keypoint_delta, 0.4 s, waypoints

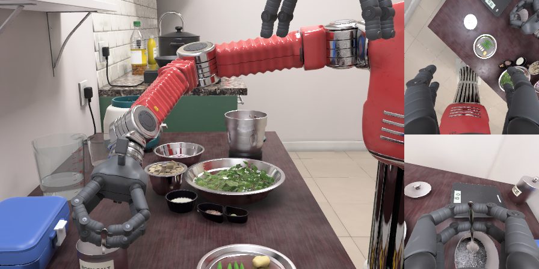R -150 306 528, -9 50 -86, -98 -22 -3, 4, tips 18 -11 131, 18 9 130, -18 9 130, -18 -9 131. L 154 7 531, 0 100 0, -69 0 72, 126, tips 18 74 147, 18 -74 147, -18 -74 147, -18 74 147. Camera 406, 0 26 96, 100 1 0

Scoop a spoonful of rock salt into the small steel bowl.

R491493499506539530515541526t500504498i500491494m500493496r500507496 L500500500
